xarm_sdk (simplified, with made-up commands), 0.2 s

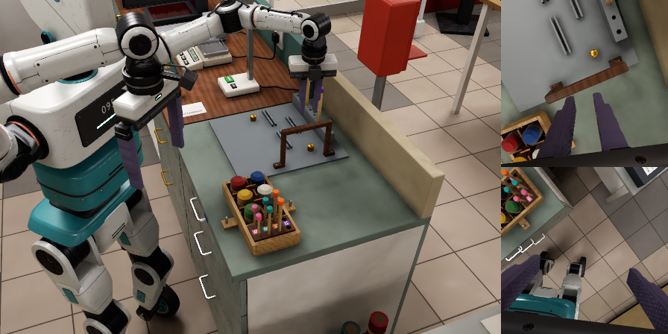R 410 -158 422, 0 0 -100, 0 -100 0, 128. L 504 435 222, -2 4 -100, 85 53 0, 27. Base. Camera 905 -733 1024, -35 68 -64, 89 45 -1
right.set_servo_cartesian([410.4, -158.2, 421.6, -179.9, 0.0, 0.0])
right.set_gripper_position(850)
left.set_servo_cartesian([503.7, 435.2, 221.7, -180.0, -2.6, 121.8])
left.set_gripper_position(177)
base.move(0.0, 0.0, 0.0)

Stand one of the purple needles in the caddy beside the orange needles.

right.set_servo_cartesian([410.4, -158.3, 421.7, -179.9, 0.0, 0.0])
left.set_servo_cartesian([497.6, 487.8, 223.7, -179.8, -2.3, 121.8])
